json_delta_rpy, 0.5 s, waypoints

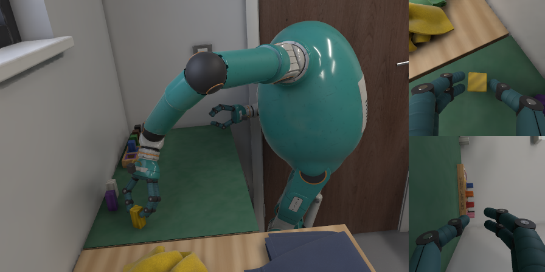R 367 -29 888, 75 66 2, -1 -1 100, 23, tips 0 -20 146, 12 19 147, -12 20 147. L 352 596 854, 5 54 -84, 100 -9 1, 38, tips 0 28 146, 12 -27 146, -12 -27 147. Base. Camera -184 1209 1415, 40 -82 -41, -91 -40 -10

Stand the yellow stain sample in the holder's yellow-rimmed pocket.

{"right": {"position": {"x": -0.1, "y": 0.0, "z": 0.3}, "rotation": {"roll": 0.0, "pitch": -0.1, "yaw": 0.0}, "thumb": {"thumb_x": 0.0, "thumb_y": -0.6, "thumb_z": 0.6}, "index": {"index_x": 0.0, "index_y": 0.4, "index_z": 0.2}, "middle": {"middle_x": 0.0, "middle_y": 0.3, "middle_z": 0.0}}, "left": {"position": {"x": 0.0, "y": 0.0, "z": 0.8}, "rotation": {"roll": 0.0, "pitch": -0.1, "yaw": 0.0}, "grip": 0.21, "thumb": {"thumb_x": 0.0, "thumb_y": -6.0, "thumb_z": 0.0}, "index": {"index_x": 0.0, "index_y": 5.5, "index_z": 0.2}, "middle": {"middle_x": 0.0, "middle_y": 7.0, "middle_z": 0.0}}, "base": {"forward": -0.3, "left": 0.1, "turn_left": 0.0}}
